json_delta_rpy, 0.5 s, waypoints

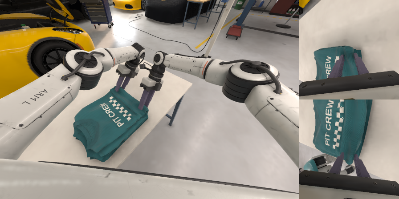R 456 72 106, -42 30 -86, 69 -51 -52, 39. L 578 242 107, -22 49 -85, 75 -47 -46, 38. Base. Head 6 52. Camera 145 8 565, 62 6 -78, 10 -100 0

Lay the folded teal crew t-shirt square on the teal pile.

{"right": {"position": {"x": 10.8, "y": -7.2, "z": 34.1}, "rotation": {"roll": -0.6, "pitch": -1.1, "yaw": -0.5}}, "left": {"position": {"x": 10.8, "y": -7.4, "z": 32.9}, "rotation": {"roll": -0.2, "pitch": -1.4, "yaw": 0.0}, "grip": 0.32}}
